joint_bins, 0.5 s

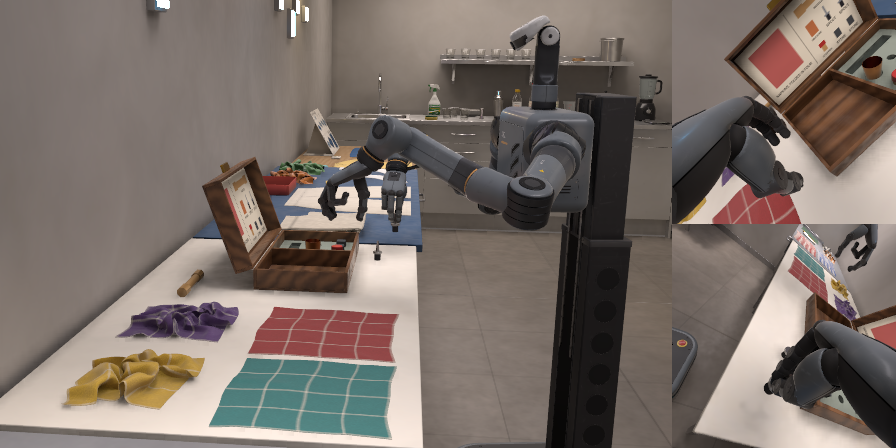R joints -8 38 11 140 77 -96 -36, 387 -242 951, 1 1 -100, 32 95 1, 0, tips 17 36 123, 24 49 124, 6 54 125, -13 41 59. L joints 36 65 -26 124 60 -76 34, 569 197 1051, -1 -1 -100, -94 34 0, 49, tips 17 -14 124, 27 -80 125, 6 -80 124, -13 -40 66. Torso joints 664. Base. Camera 704 1974 1415, -6 -98 -21, -100 6 1

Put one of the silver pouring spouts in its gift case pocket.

138 131 130 127 134 123 136 0 128 128 128 128 127 127 128 128 128 128 128 128 128 128 128 128 128 128 128 132 128 128 128 128 128 128 128 128 128 128 128 128 128 128 128 128
